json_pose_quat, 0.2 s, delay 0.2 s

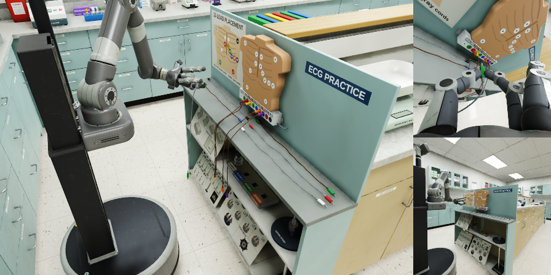R 554 139 948, 79 -57 -21, -23 -60 76, 4, tips 0 -14 175, 30 105 172, 0 14 177, -30 99 175. Base. Camera 4 -1159 1580, 33 76 -56, 91 -42 -2
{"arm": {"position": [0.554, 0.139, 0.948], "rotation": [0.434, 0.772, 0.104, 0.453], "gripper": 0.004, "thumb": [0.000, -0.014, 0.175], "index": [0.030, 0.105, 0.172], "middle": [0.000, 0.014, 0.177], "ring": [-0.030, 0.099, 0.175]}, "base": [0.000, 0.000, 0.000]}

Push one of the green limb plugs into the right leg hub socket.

{"arm": {"position": [0.598, 0.082, 0.882], "rotation": [0.457, 0.757, 0.169, 0.436], "gripper": 0.000, "thumb": [0.000, 0.012, 0.161], "index": [0.030, 0.108, 0.171], "middle": [0.000, -0.027, 0.152]}}
